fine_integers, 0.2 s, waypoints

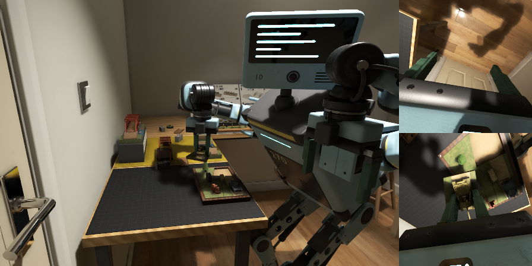R 441 -88 129, 1 1 -100, -83 55 0, 29. L 368 394 230, 0 0 -100, 0 100 0, 110. Base. Camera 753 689 442, -35 -89 -28, -93 36 0
44053,-8783,12942,-14745,27522,91,2884,36846,39392,22992,18,-31414,13,11000,0,0,0

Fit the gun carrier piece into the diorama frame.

37737,-10082,12442,-17807,25739,210,1917,36842,39404,23027,18,-31419,-4,11000,1,-1,0
